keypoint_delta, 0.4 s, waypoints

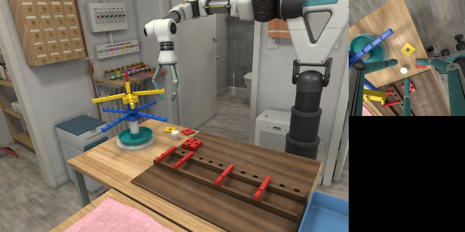R -46 324 1025, -3 99 -14, 100 2 -7, 51, tips 0 -31 200, 27 16 199, -28 16 199. Base. Camera 1339, -3 38 93, 100 7 0

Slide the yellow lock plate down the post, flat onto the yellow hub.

R521623501501499491490497475t500500500i500500500m500500500 B500500500
